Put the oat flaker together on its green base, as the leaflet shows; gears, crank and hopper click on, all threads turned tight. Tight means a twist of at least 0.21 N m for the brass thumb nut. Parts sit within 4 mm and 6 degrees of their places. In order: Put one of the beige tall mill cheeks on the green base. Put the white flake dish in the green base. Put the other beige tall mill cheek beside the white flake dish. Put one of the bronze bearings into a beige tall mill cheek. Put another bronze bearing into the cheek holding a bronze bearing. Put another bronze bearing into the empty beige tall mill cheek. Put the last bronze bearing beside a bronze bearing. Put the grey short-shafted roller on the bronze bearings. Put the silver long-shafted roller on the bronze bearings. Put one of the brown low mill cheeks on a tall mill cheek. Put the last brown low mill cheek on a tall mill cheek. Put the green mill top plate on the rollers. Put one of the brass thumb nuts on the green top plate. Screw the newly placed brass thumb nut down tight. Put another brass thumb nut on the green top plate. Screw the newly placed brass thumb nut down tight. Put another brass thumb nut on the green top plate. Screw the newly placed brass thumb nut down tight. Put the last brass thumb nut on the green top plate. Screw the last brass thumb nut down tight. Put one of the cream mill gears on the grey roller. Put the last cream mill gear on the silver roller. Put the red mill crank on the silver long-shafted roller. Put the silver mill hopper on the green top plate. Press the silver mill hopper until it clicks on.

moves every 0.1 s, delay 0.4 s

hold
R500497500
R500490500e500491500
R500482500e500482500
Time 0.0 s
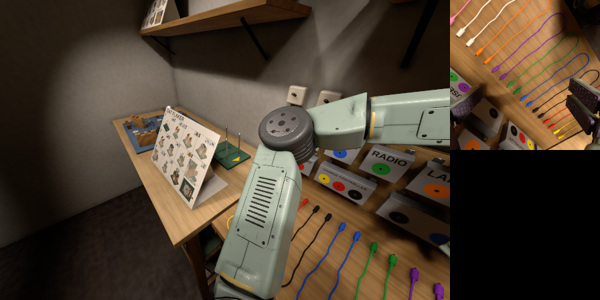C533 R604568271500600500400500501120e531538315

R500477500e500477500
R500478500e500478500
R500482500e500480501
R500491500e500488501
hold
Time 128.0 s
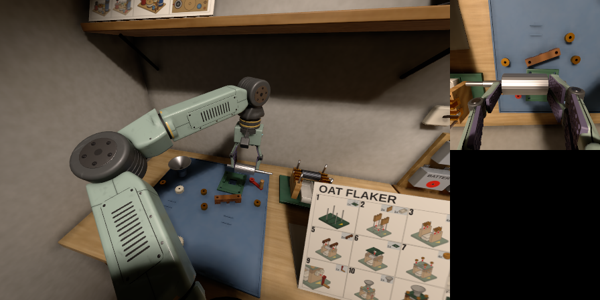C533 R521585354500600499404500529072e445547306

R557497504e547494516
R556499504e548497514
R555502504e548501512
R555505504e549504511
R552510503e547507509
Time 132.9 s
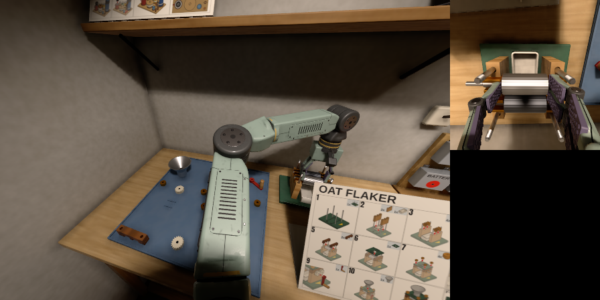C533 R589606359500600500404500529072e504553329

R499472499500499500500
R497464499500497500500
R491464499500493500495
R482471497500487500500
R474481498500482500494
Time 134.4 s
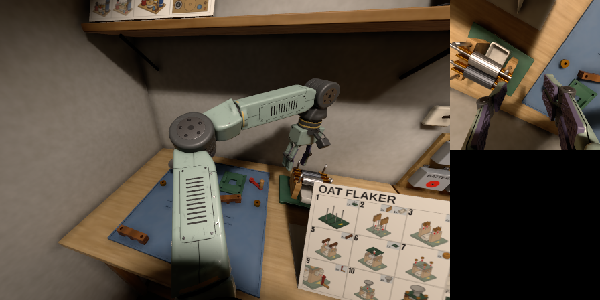C533 R563587357500600500404500472056e482544323

R468508497499480501500
R469509497499481500495
R469510498500481500500
R469510498500481500500
R469510497500480500500
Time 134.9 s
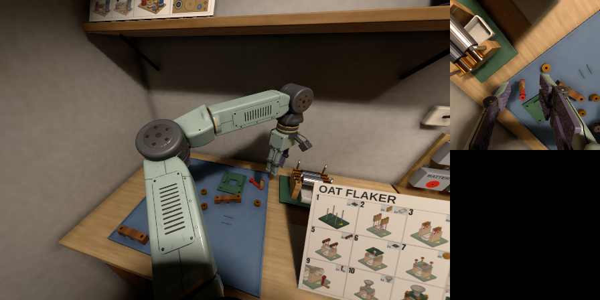C533 R546591355500600501420500440044e466546319

R469511497499480500500e475512489
R468512497499480500500e475517490
R469513498500481500500e476513487
R471513498500481501500
R471514498500480501500
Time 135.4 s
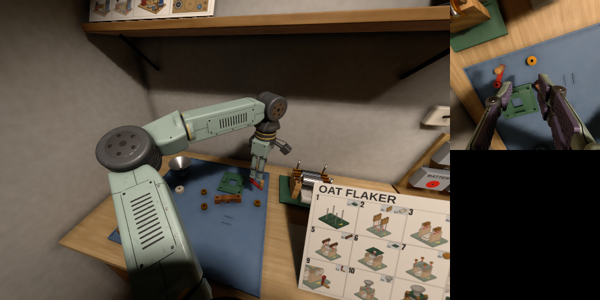C533 R530596354500600501447501416040e452546311

R471515498500481500500
R472516498500481500500
R474518497499481500500
R479518498499484500500
R485518499500490500500
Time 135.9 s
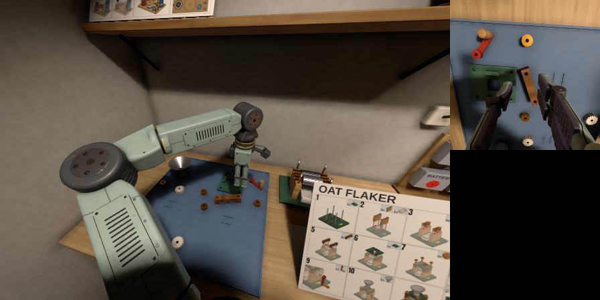C533 R512604352500600501483501401040e438552302

R491514499
R496508499500499500500
R499502500
hold
hold
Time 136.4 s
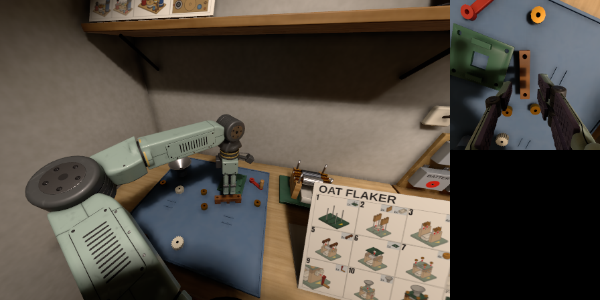C533 R503612352500600500506500400040e432554296

hold
R500509501
R501518501
R501525500
R500526500
R500523500
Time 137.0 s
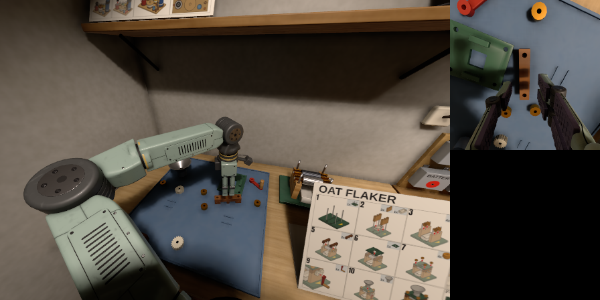C533 R502614352500600500506500400041e431555296

R500517500
R500509500
R500503500
hold
R500499500501500500477
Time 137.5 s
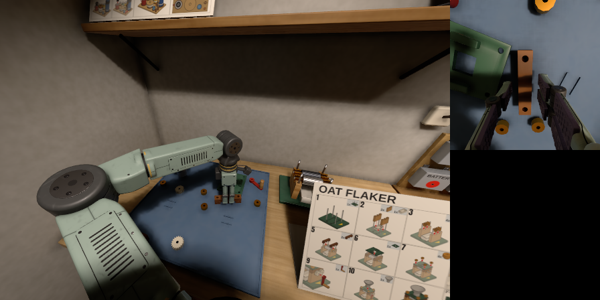C533 R502626352500600500506500400040e430560297

R500500500
hold
hold
hold
hold
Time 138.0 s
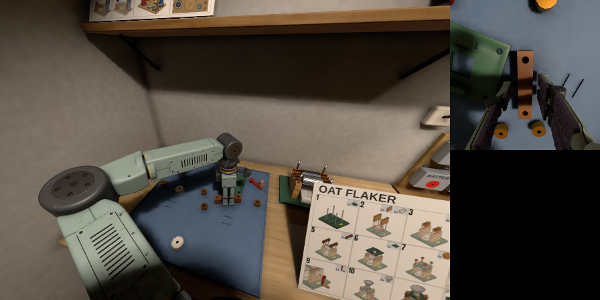C533 R502627352500600501506501400038e430561297

hold
R500500500499500500495
hold
hold
hold
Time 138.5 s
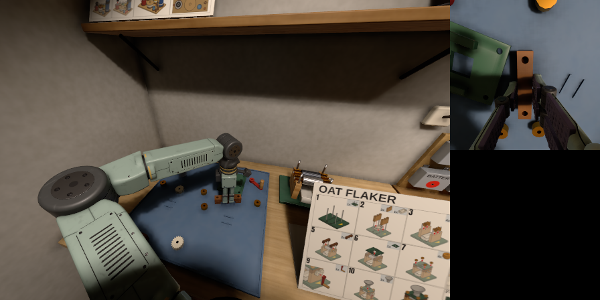C533 R502627352500600501506501400021e430561297

hold
hold
hold
R501500500
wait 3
R501488500
R503476500501499500500
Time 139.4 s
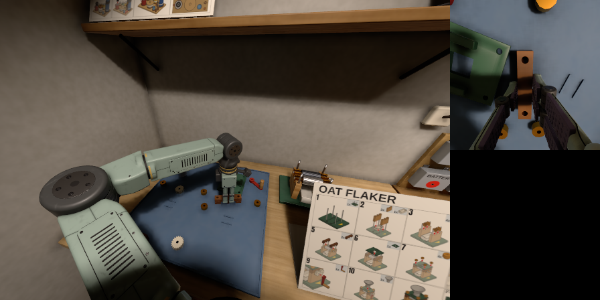C533 R503627352500600500506500400021e430561297

R512468502501492501500
R523466505500485500500
R533467507499482500500
R536470507500481500500e527492524
R538473508500481500500e528496525
R538476508500481500500
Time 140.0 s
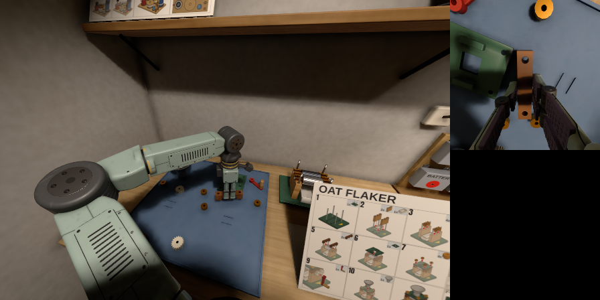C533 R505619352500600501511501401021e432557298

R541476509500480500500e533491522
R541477508501480500500e534498523
R542479509501480500500
R541481508500481500500
R542481508500481500500
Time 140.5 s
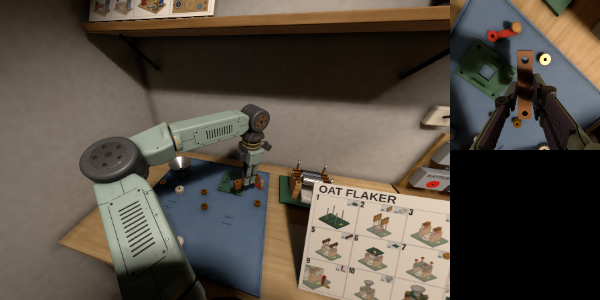C533 R523604356499600500544500410021e447550309

R543481508501481499500e540499517
R543483509501481500500e541503516
R543485509500480500500
R544487509500481500500
R542490508501482500500
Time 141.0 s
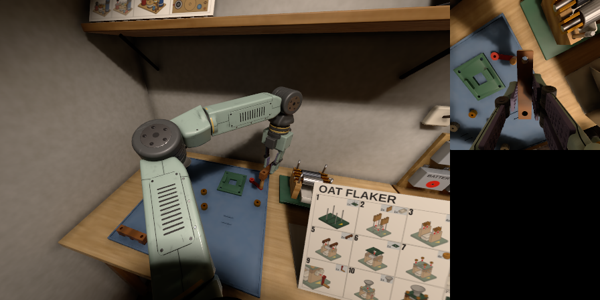C533 R545592360499600499573500431021e467545319

R537496508501485499500
R531502507501488499500
R519510504501493500500
R509515501
R502512501
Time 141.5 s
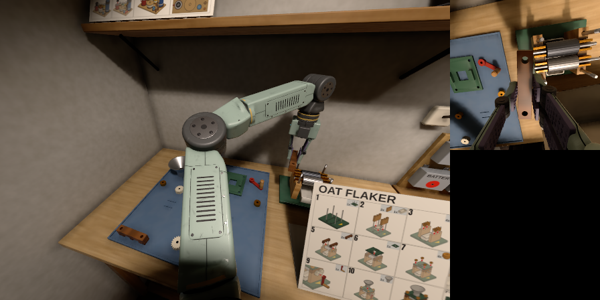C533 R570585365499600499593501463021e495544325

R500505501500500499500
hold
hold
hold
R500501500500500499500
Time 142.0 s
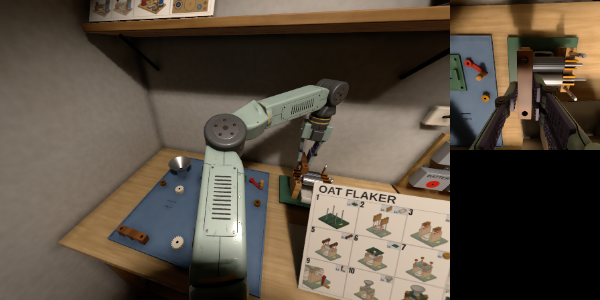C533 R577589367499600500596501471021e499545326

R500504499
R500506499500500499500
R500506500
R500505501
R500505500
R500505500
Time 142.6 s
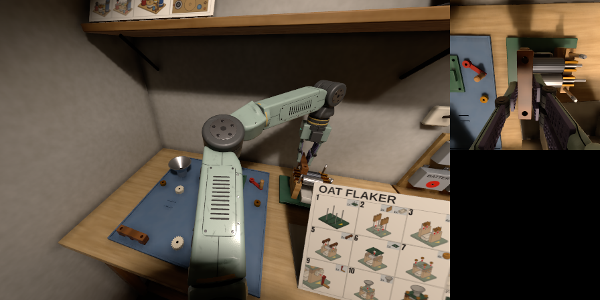C533 R577590367501600500596499472021e498546326

R500505500
R500506500
R500506500
R500506500
R500505500
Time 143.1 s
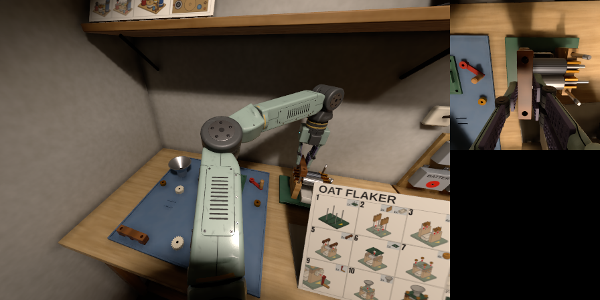C533 R577593367501600500596499472021e497547327

R500505500
R500505500
R500506500
R500506500
R500506500
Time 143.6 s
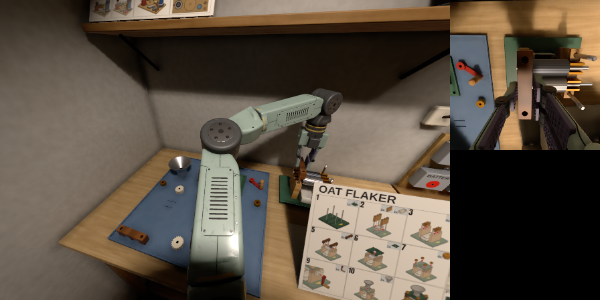C533 R577596367501600500596499471021e497549327

R500505500
R500505500
R500505500
R500506500
R500505500
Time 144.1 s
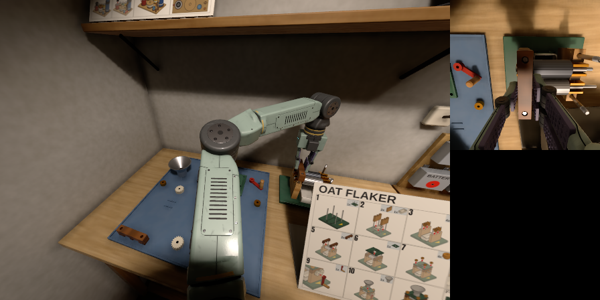C533 R577599367501600500596499472021e496550328

R500505500
R500505500
R500506499
R500505499
R500503500
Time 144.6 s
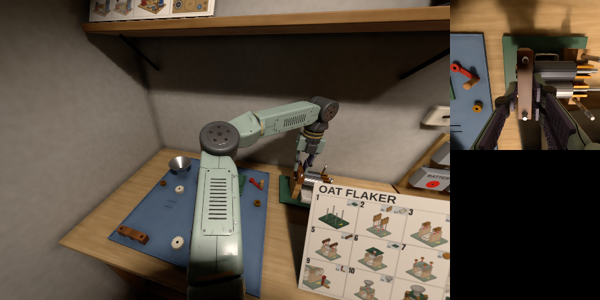C533 R577602367501600500596499472021e496551328

hold
hold
R500500500
hold
hold
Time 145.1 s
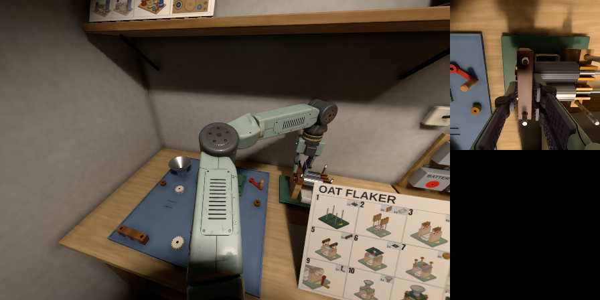C533 R577604367501600500596499472021e495552328

hold
R500500500500500500512
hold
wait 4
R500496500
R498485499
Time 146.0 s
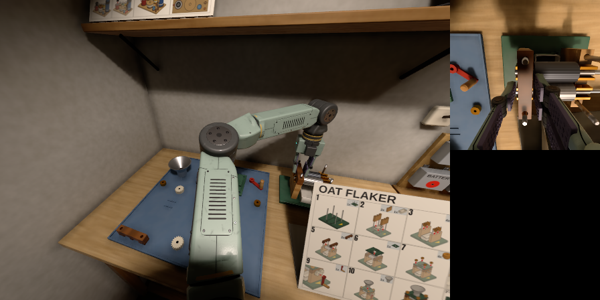C533 R577604367501600500596499472032e495552328

R492474497500499500500
R480467493500494500500
R467469489500489500500e470486491
R456475486500486500500e458495491
R449482484500485500503e451496488
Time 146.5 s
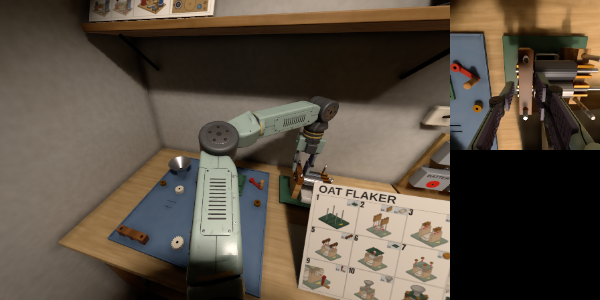C533 R577600366501600500596499472033e495551328

R447489483499485500500e450494483
R444493482499484501500
R444497482499484501500
R445500482499485500500
R443502482499484500500
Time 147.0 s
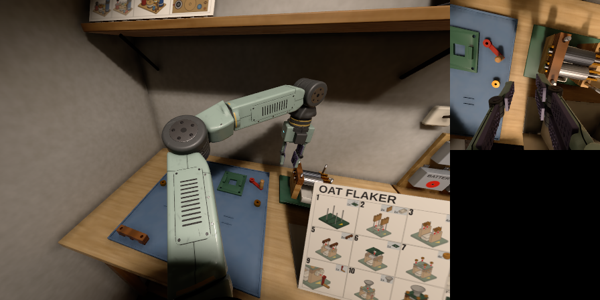C533 R557587360502600501600498493036e478545323

R444503482499485500500
R444505482499484501500
R445506482499485501503e461506464
R445507482499485501500
R444508482499484500500
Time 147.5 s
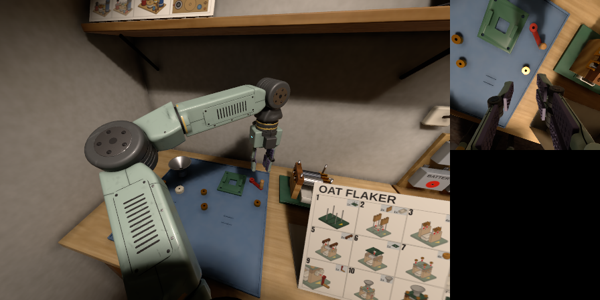C533 R527586350501600501598498521036e452542308

R444508482499484500500
R445509482499485500500
R445510482499485501500
R446511482499484501500
R446511482499484500500e481515455
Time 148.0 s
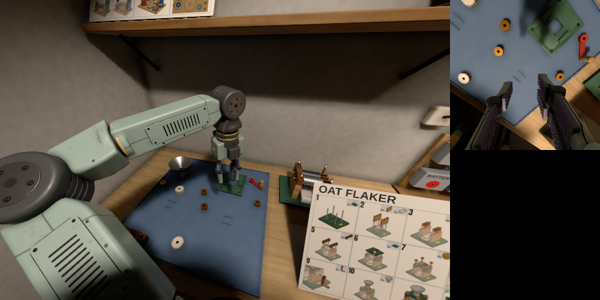C533 R499589341501600501588499547039e430545287

R446512482499485500500
R447513483499485501500
R446514483499484501500
R446514482500484501500
R447515483500485501500
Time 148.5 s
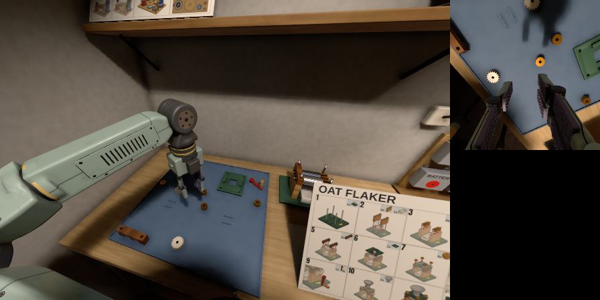C533 R470595331501600501571499570039e417551262

R448517483500485501500
R450518484500486501500
R452520484500486501500
R458521486500488500500e500516479
R471519491
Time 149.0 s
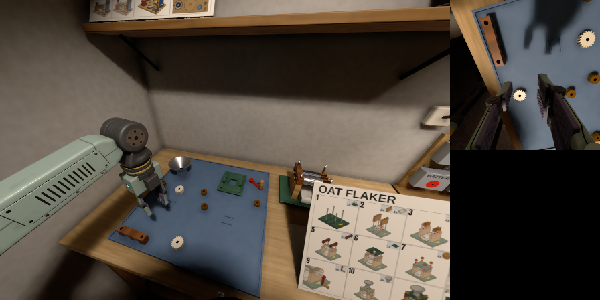C533 R441602322501600500549500587039e413559240

R484515495
R494507498499500501500
hold
R500500501500500501500
hold
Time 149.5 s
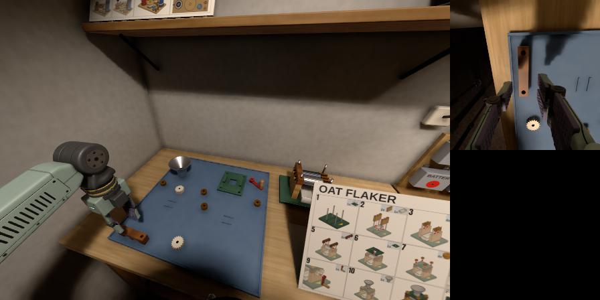C533 R421612315501600500532499595039e413566227

hold
R501508500
R501517500
R501524501
R501527500
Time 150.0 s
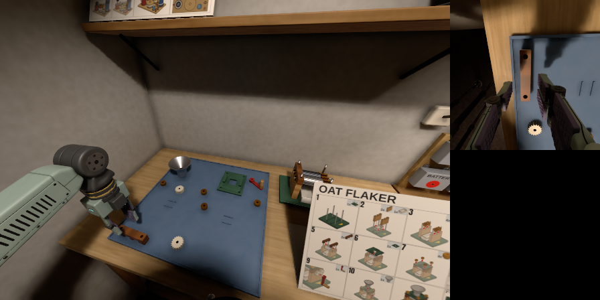C533 R420614315500600500532500595039e412567226

R501523500501499500500
R500517500
R500508500
hold
R500500500
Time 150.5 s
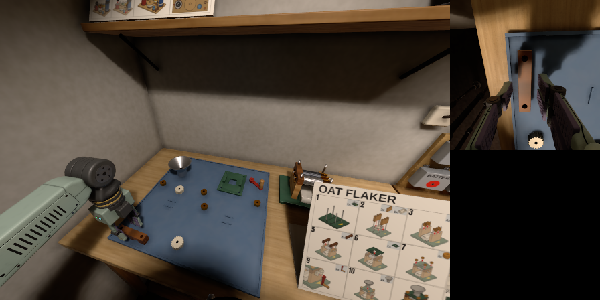C533 R420624315500600500532500595039e412571226

R500500500500500500478
hold
hold
hold
hold
hold
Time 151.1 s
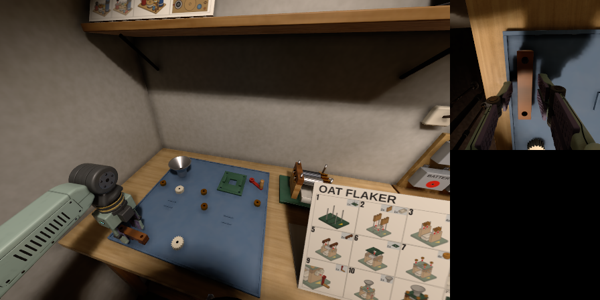C533 R420627315500600501531500595038e412573225

hold
R500500500500500500495
hold
hold
hold
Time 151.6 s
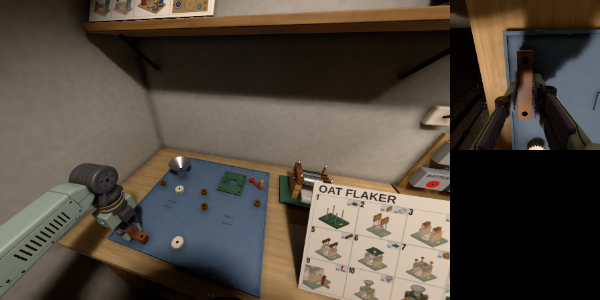C533 R420627315500600501531500595021e412573225

hold
R501489500
R505478501500501500500
R517474504500503500500
R530476508499506500500
R541479510499509500500
R549480512500512500500e498490525
R551482512500513500500
R551483513500514499500
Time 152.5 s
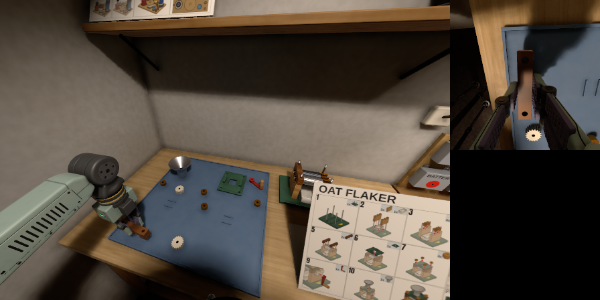C533 R425619316500600501534499594021e412570226

R552485513500514499500
R552485513500513499500
R553486513500514500500
R553486513500514500500
R553487513500513499500
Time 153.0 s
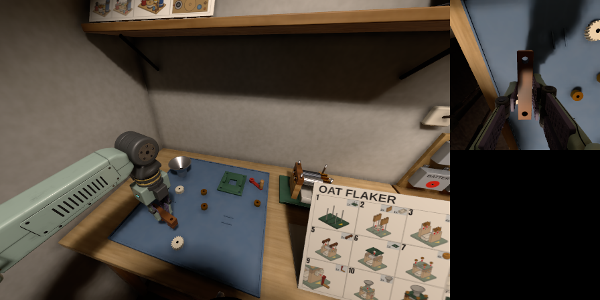C533 R450609323499600500554500584021e412563240

R552488513500513499500
R552488513500513499500e518489546
R552488513500513499500e521491546
R553488513500514499500
R553489513500514499500
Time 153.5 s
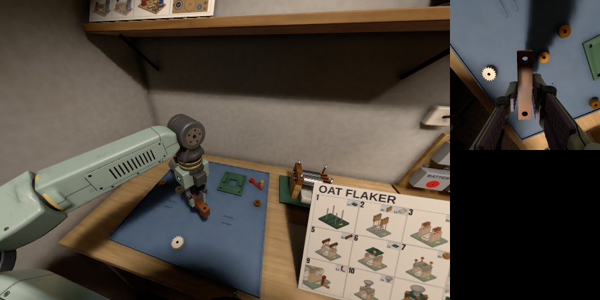C533 R478602329499600500573501569021e416554262

R554490513501514500500
R552490513501513500500
R553490513501513499500e537495541
R553490513500513499500e538509545
R553491513500513499500e542510543
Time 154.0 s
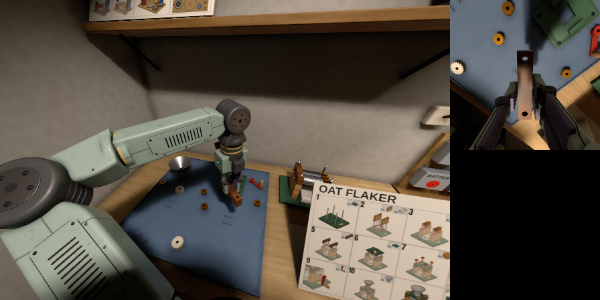C533 R506595336500600500588501548021e429547287

R553492514500514500500e546503536
R553491513501514500500e548497529
R553491513501513500500
R554492513501513499500
R553493513501514499500
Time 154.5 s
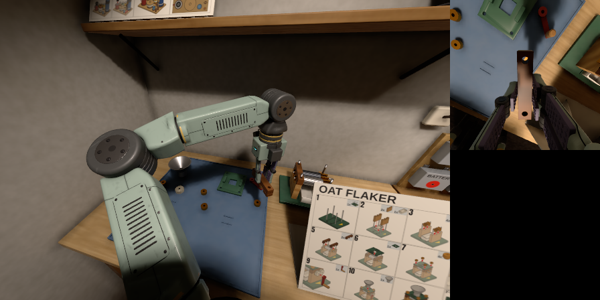C533 R535591343500600499597500526021e449547309

R554493514501514499500
R554494514501513500500
R553495514501513499500
R553495514501514499500
R550497514501513499500
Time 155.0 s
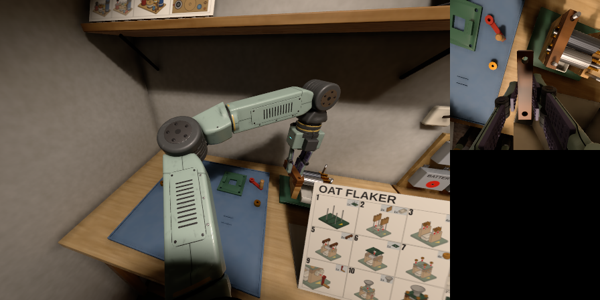C533 R563586350500600500600500501021e476546322

R547499512501511500500
R539503511501508500500
R531506509501505499500
R519511507
R509514504
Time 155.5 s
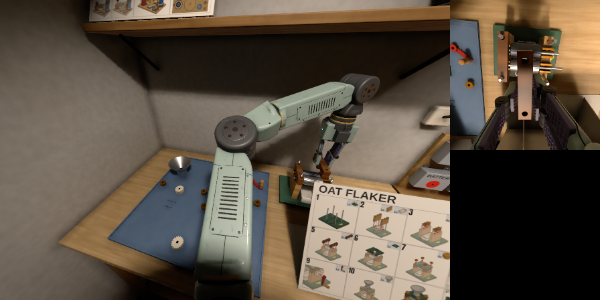C533 R590584356500600499597500477021e506547326

R502510502
hold
hold
R500500500
hold
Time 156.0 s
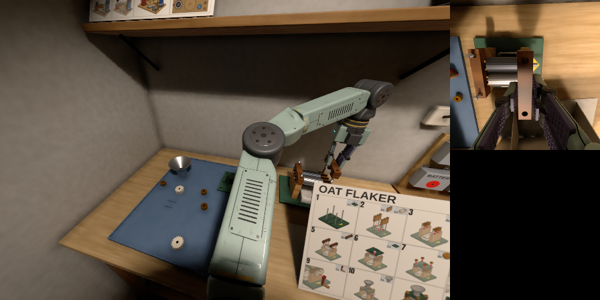C533 R602589359500600500596500471021e522550325

R500503500
R500504501
R500506501
R500506500
R500506500
R500505500
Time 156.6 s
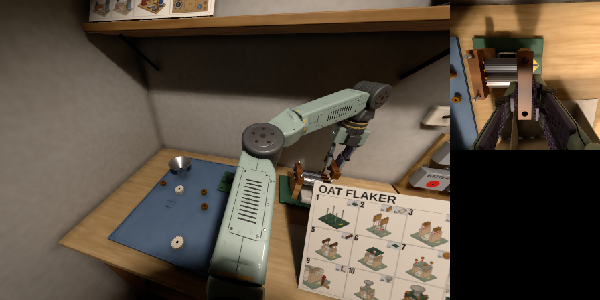C533 R602590360501600500596500471021e521551325

R500505500
R500505500
R500506500
R500506500
R500506500
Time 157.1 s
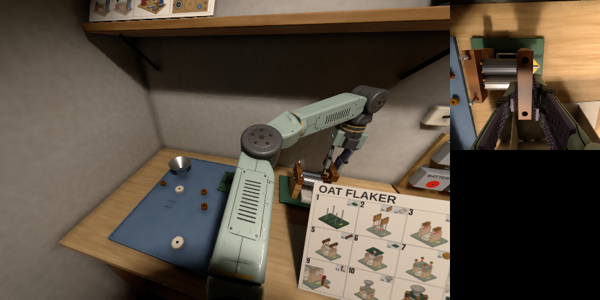C533 R602593360500600500596500471021e521552326

R500505500
R500505500
R500505500
R500505500
R500505500
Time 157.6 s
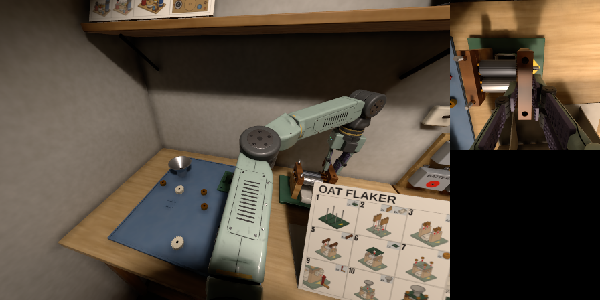C533 R602596360501600500596500471021e520553326

R500506500
R500506500
R500506500499500499500
R500505500
R500505500500500500500
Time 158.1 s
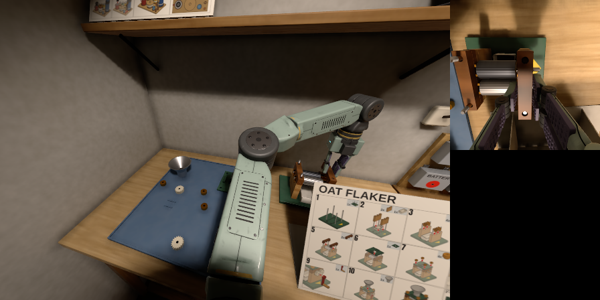C533 R602598360500600500596500471021e520555327

R500505500
R500506500
R500506500
R500505500
R500505500
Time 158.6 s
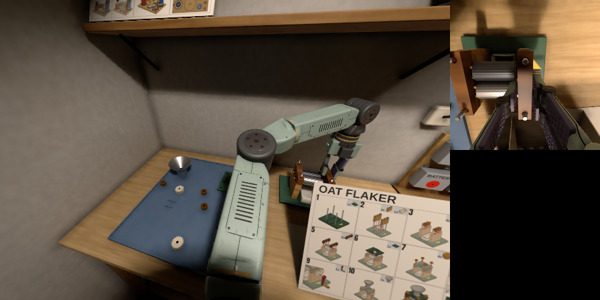C533 R602601360501600500596499471021e519556328

hold
hold
R500500500
hold
hold
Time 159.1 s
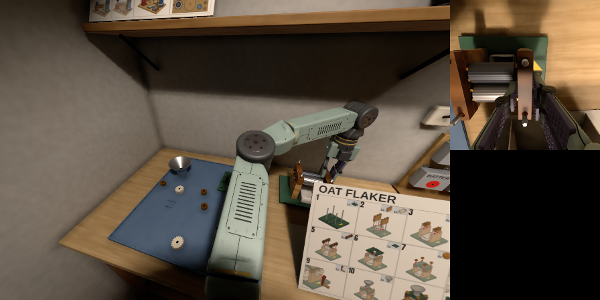C533 R602604360501600500596499471021e518557328

hold
R500500500500500500512
hold
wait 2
R500496500
R499487500
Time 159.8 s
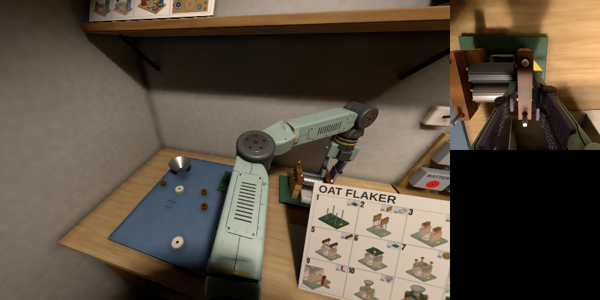C533 R602604360501600500596499471025e518557328

R495478501500500500509
R485473503
R472476506500500500522
R458482509
R450491510500500500525
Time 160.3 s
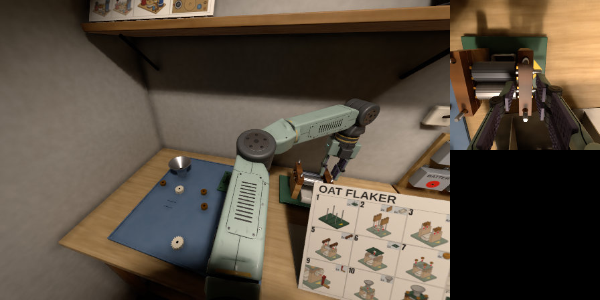C533 R602601360501600500596499471033e518556328

R446498511
R446503511499500501522
R447506510
R447509510499500501524
R446511511
